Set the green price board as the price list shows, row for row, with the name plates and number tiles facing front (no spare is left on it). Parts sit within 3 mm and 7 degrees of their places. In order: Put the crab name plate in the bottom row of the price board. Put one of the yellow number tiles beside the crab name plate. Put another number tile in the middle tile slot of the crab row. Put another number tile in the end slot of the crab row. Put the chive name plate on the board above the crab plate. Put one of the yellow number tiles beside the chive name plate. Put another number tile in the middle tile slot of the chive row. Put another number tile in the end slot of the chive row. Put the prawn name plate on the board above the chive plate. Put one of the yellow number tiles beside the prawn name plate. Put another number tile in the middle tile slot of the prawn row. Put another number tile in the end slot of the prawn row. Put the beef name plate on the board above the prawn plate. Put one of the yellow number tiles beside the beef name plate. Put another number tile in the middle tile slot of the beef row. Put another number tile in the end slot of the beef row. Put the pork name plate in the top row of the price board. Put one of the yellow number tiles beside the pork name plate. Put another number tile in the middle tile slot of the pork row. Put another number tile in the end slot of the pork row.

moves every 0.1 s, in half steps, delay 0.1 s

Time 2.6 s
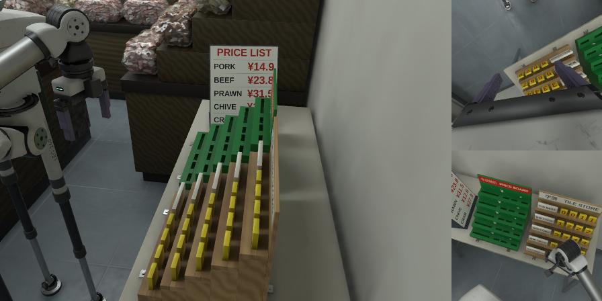C533 R423604423500600500538500592110e365587368

hold
R500496500
R500482500e500482500
R500464500e500464500
R500450500e502452501
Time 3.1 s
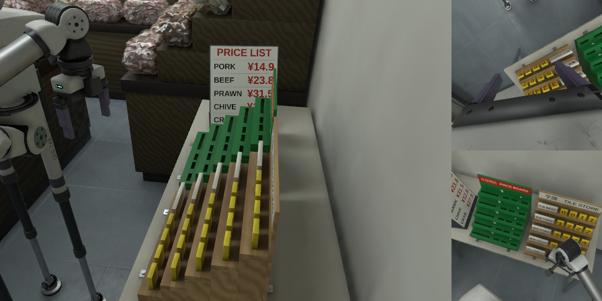C533 R423600423500600500538500592110e365583368

R500446500e502452501
R500450500e502454501
R500454500e500456500
R500458500e500458500
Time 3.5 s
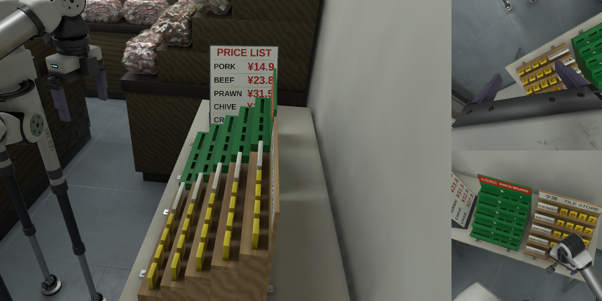C533 R423590423500600500538500592110e365573368

R500462500e498458499
R500474500e498466496
Re498484496
hold
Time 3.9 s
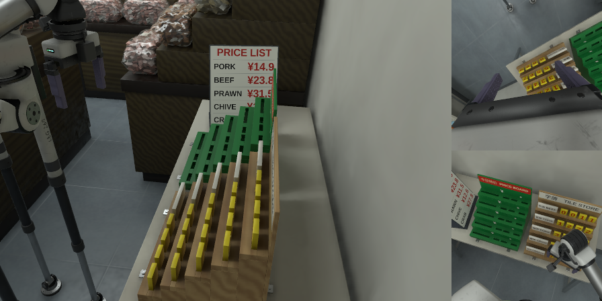C533 R423584423500600500538500592110e365567368

hold
hold
hold
B501501503
B507507513
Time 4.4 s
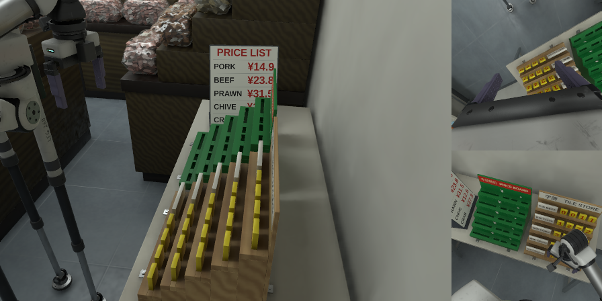C533 R423585423500600500538500592110e365567368

R502500501 B515517528
B524528544
B530535556
B533538562
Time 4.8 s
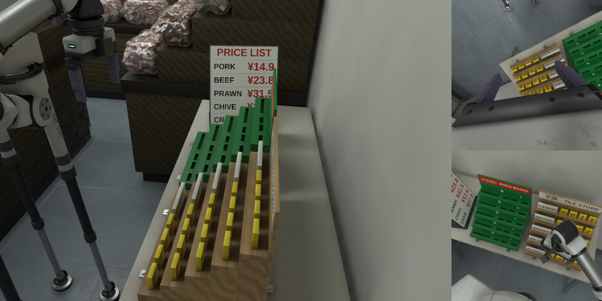C533 R436585438500600500530500595110e388567381

B532537561
B528533555
B522526543
B514516528
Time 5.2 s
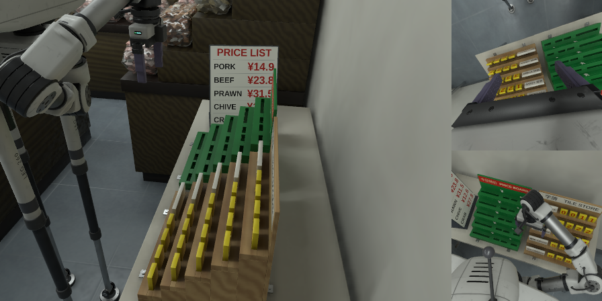C533 R457585469500600500514500599110e417567403

hold
hold
hold
hold
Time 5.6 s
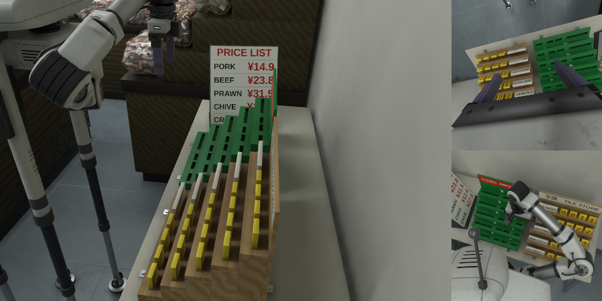C533 R460585475500600500510500599110e420567406

hold
hold
hold
hold
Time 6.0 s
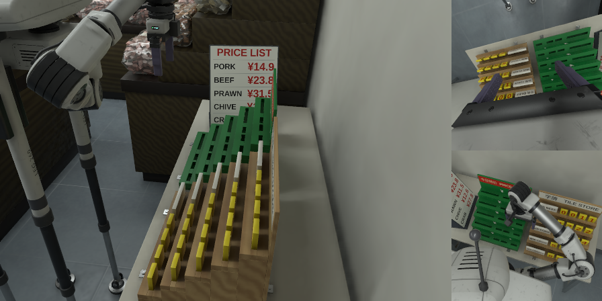C533 R460585475500600500511500599110e420567405

hold
R508518493500512500460
R515536484500526500460
R526558474500544500460
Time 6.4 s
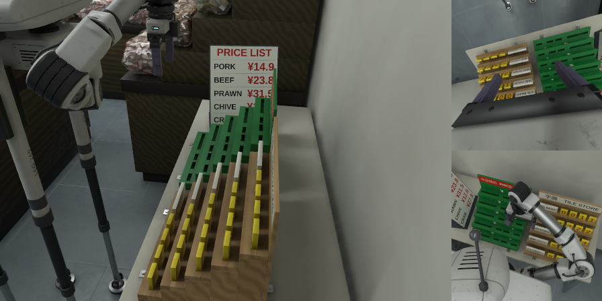C533 R460586474500600500513500599110e420567405

R532572469500554500500
R535582466500560500460e461512484
R536584465501562498460e463510489
R536584465500562497460e469508491
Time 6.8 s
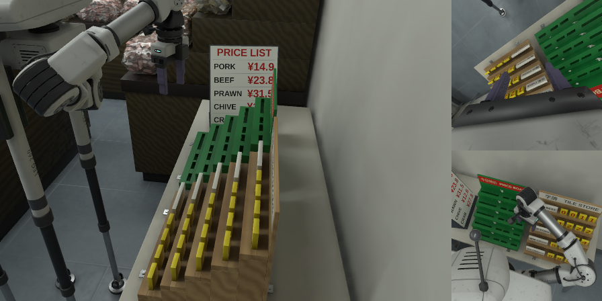C533 R466600469499600500546501589070e414570402

R536584465498560499460e478506493
R537582466500560500463e484504495
R536582467500562500500
R535584466500562497500e502528488
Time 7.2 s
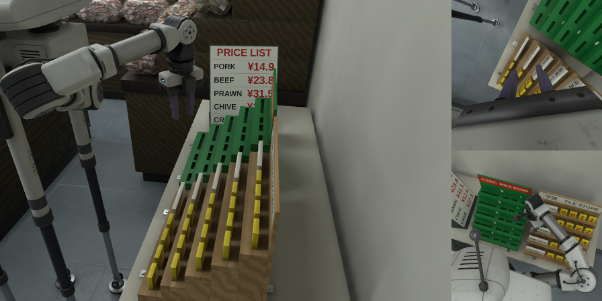C533 R474619461499600500583501556030e409572401

R532586467500562497500e511550483
R529588470501560498500
R526590474500560500500
R521590481498554499500
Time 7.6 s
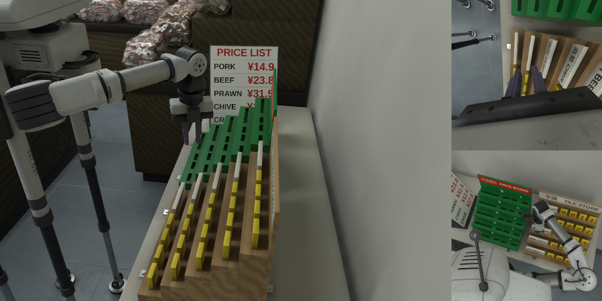C533 R480635456499600500598500521022e410579398

R515590484498544499500
R510582490498526499500
R504570495
R501550498
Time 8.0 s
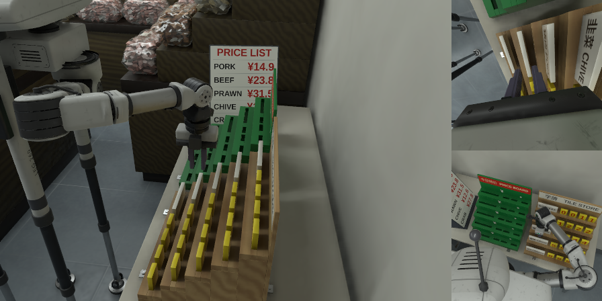C533 R483655453500600500599500490022e413585397

R500532500
R501516498
hold
R500502500
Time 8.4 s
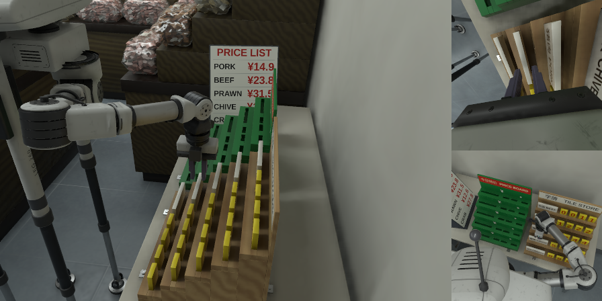C533 R483661452500600500599500490022e414587396

hold
R500500500
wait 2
R495502506
R493504512
R494510511
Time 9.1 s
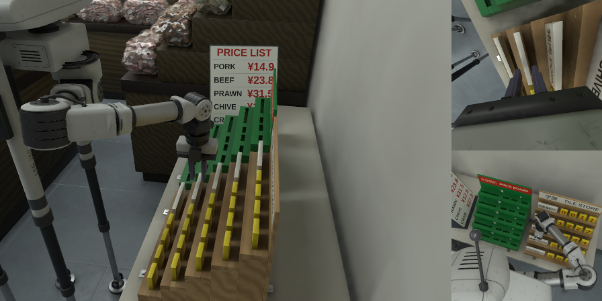C533 R483661454500600500599500490022e414587396

R496520505
R500546500
R501568498
R501558498
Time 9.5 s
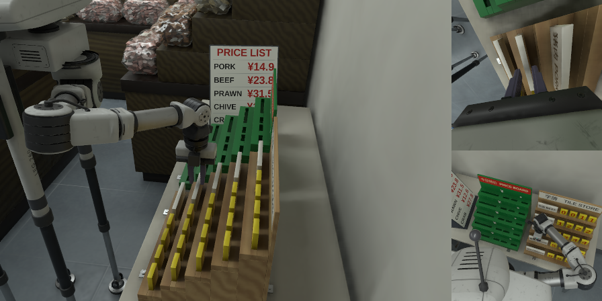C533 R482668454500600500599500490022e415589396

R500532500
hold
hold
hold
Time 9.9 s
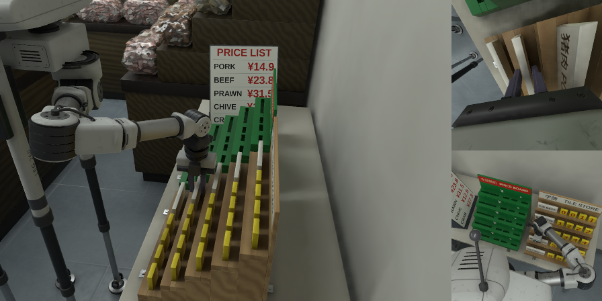C533 R482674454500600500599500490022e416593396

R500500500500500500478
hold
hold
hold
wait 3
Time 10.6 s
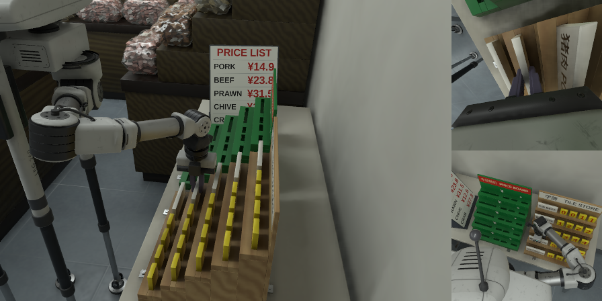C533 R482674454500600500599500490011e416593396

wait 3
R500486500
R500472500
R500450500
R499434502
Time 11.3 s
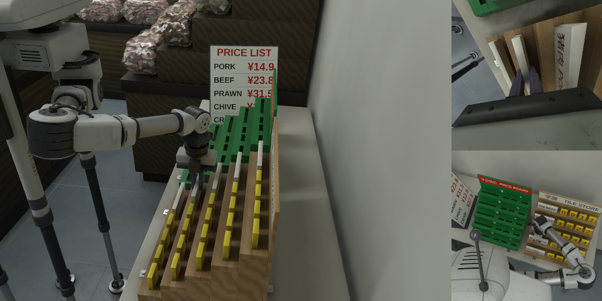C533 R482670454500600500599500490011e416592396

R499426502
R499426502
R500442500
R500462500
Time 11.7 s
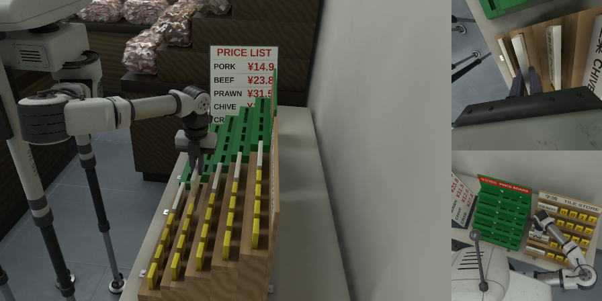C533 R482654454500600499599500490011e413583397

R500482500
hold
hold
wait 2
R500500523
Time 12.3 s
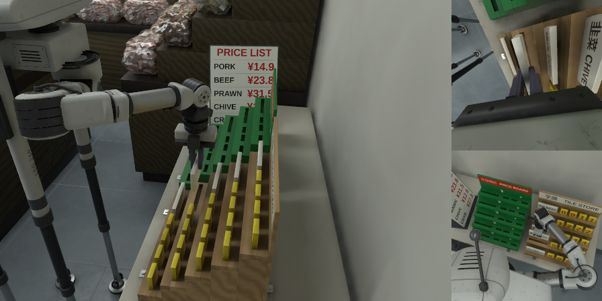C533 R482652454500600500599500490011e413582397

R500500548
R499502578
R497504597
R495508609
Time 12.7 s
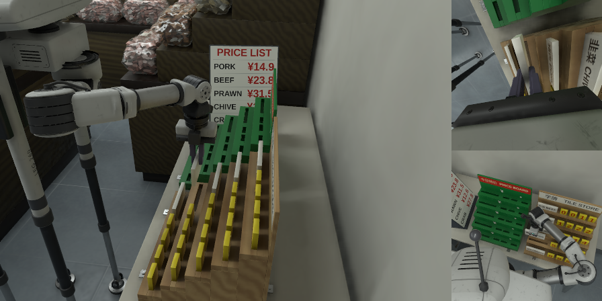C533 R482652465500600499599500490011e423580401

R496512612503500500500
R496514614
R496514614
R494512613
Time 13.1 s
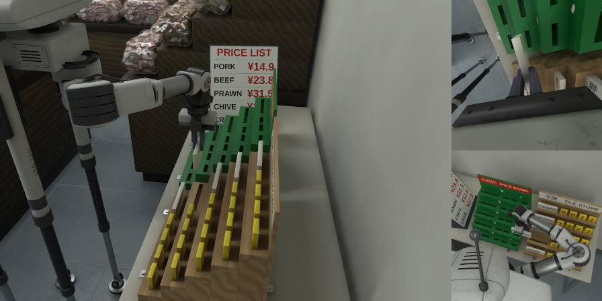C533 R481654485500600500599500490011e437579407

R497512613e595504573
R497512613e592506581
R496512612e587508590
R494512613
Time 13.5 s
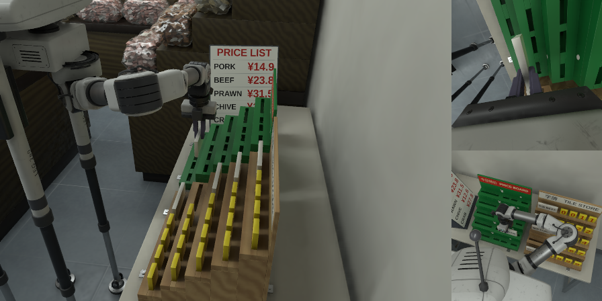C533 R480657508500600500599500490011e457579422

R494512613
R497512613
R497512613
R496518612
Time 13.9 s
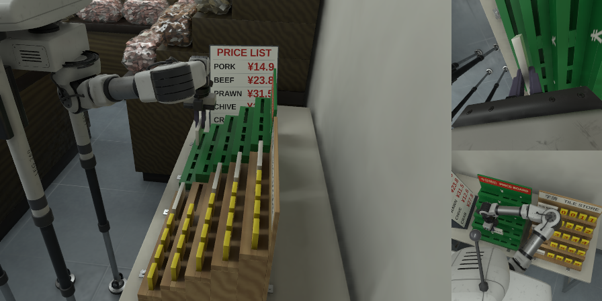C533 R479660531499600499599501490011e473581443

R495524609
R496540594
R497554574
R499562543
